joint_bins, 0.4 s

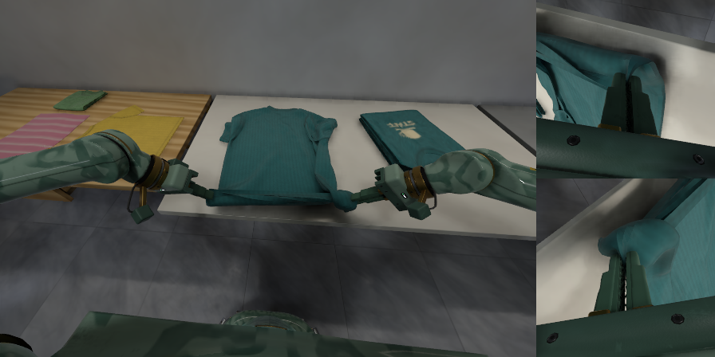R joints 89 72 -96 119 -91 51 -142, 441 -211 78, 15 61 -78, 20 75 63, 4. L joints 73 72 -74 134 99 -63 67, 404 183 102, 21 -53 -82, 22 85 -48, 3. Torso joints 278. Base. Camera 166 6 487, 62 5 -78, 8 -100 0

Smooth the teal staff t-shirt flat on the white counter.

137 107 116 130 81 156 164 0 93 144 120 138 70 181 108 0 128 128 128 128
